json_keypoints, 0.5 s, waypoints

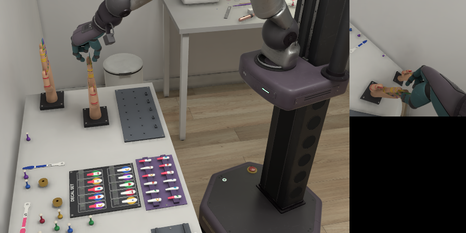R 643 -187 1014, -14 -32 -94, 92 -40 0, 11, tips 15 29 124, 15 65 126, 6 44 74, -10 40 66, -21 39 60. Base. Camera 922 966 1629, -37 -72 -58, -90 44 1
{"arm": {"points": [659.7, -148.9, 1126.5, 629.2, -180.9, 1013.9, 657.2, -193.3, 1014.0], "thumb": [15.0, 28.8, 124.2], "index": [15.2, 65.1, 125.5], "middle": [6.1, 43.7, 73.9], "ring": [-9.6, 40.4, 65.8], "little": [-21.1, 38.6, 59.9]}, "base": [0.0, 0.0, 0.000]}

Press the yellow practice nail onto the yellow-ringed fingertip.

{"arm": {"points": [659.3, -148.4, 1132.5, 628.9, -180.2, 1019.8, 657.0, -192.3, 1019.8], "thumb": [15.1, 28.7, 124.2], "index": [15.8, 64.5, 125.5], "middle": [5.8, 43.0, 73.8], "ring": [-9.7, 40.3, 65.6], "little": [-20.9, 38.6, 60.0]}}
